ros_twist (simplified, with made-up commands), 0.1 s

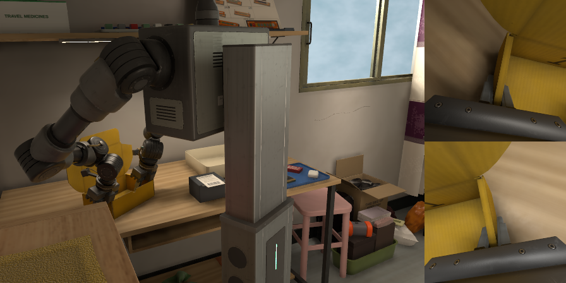R 526 -82 18, 45 7 -89, 16 -99 0, 9. L 488 140 18, 44 7 -89, 16 -99 0, 10. Base. Camera -579 757 593, 61 -74 -27, -78 -63 -3

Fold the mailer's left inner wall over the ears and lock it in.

right_twist: {linear: {x: -0.007, y: -0.013, z: 0.020}, angular: {x: 0.00, y: 0.02, z: -0.15}}
right_gripper: {position: 0.007}
left_twist: {linear: {x: 0.006, y: -0.003, z: 0.032}, angular: {x: -0.02, y: 0.05, z: -0.18}}
left_gripper: {position: 0.007}
cmd_vel: {linear: {x: 0.000, y: 0.000}, angular: {z: 0.00}}
